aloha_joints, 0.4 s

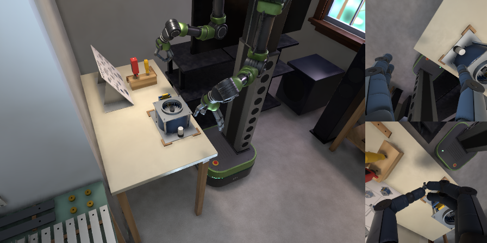R joints -10 -12 123 -31 -87 -135, 412 -217 1060, -5 -2 -100, -75 66 3, 1, tips 0 -10 130, 12 9 131, -12 8 130. L joints 33 -6 114 42 -105 100, 402 342 1040, 0 0 -100, 50 -86 0, 126, tips 0 75 146, 12 -74 146, -12 -74 147. Torso joints 823. Base. Camera 857 1047 1867, -29 -64 -71, -91 41 1
[0.571, -0.099, 1.989, 0.734, -1.838, 1.749, 1.00, 0.000, 0.075, 0.146, 0.012, -0.074, 0.146, -0.012, -0.074, 0.147, -0.183, -0.201, 2.151, -0.534, -1.527, -2.354, 0.01, 0.000, -0.010, 0.130, 0.012, 0.009, 0.131, -0.012, 0.008, 0.130, 0.823, 0.000, 0.000, 0.000]

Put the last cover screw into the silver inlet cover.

[0.572, -0.099, 1.989, 0.735, -1.838, 1.749, 1.00, 0.000, 0.075, 0.146, 0.012, -0.074, 0.146, -0.012, -0.074, 0.147, -0.517, -0.129, 2.050, -0.562, -1.574, -2.260, 0.00, 0.000, -0.009, 0.129, 0.012, 0.007, 0.130, -0.012, 0.008, 0.131, 0.823, 0.000, 0.000, 0.000]
